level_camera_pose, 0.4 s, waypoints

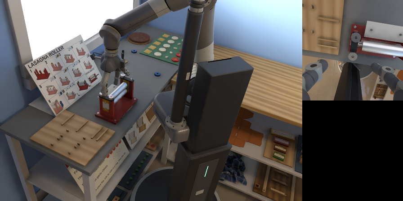R -129 789 1101, -1 100 -2, 35 2 94, 90, tips 0 -64 176, 30 125 157, 0 48 177, -30 124 157. Base. Camera 1870, 5 62 79, 100 -8 0
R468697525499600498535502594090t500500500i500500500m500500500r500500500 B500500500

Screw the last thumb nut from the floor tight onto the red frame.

R468697525499600498535502594059t500515500m500484483r500501500 B492500499
